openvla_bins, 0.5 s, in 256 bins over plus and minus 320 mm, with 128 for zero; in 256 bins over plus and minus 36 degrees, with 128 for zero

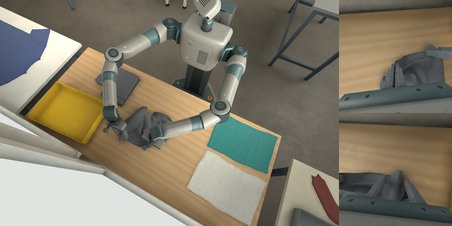R -317 151 1163, 4 60 80, -88 -36 31, 64. L -132 208 1113, -28 41 87, -83 -55 -1, 4. Base. Camera 1986, 1 -38 -92

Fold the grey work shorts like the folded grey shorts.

128 110 107 140 129 129 127 148 137 127 128 128 128 4 128 128 128
